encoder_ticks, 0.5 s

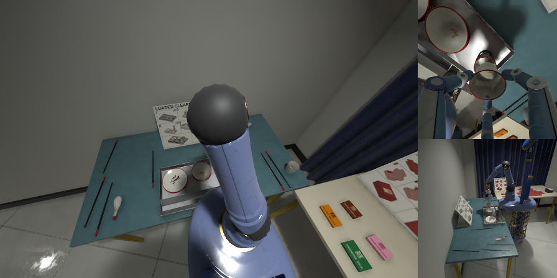R joints -49 21 -64 133 29 41 43, 379 -46 979, 1 -1 -100, 20 -98 1, 57, tips 0 -36 146, 32 18 146, -32 19 146. Torso joints 582. Base. Camera 14 134 1601, 61 -14 -78, -23 -97 0
1486,2288,1317,3558,2376,2514,2534,57,0,-36,146,32,18,146,-32,19,146,582,0,0,2048

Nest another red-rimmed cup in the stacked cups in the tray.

1506,2306,1351,3576,2407,2481,2515,42,0,-24,143,17,11,142,-17,10,141,582,0,0,2048
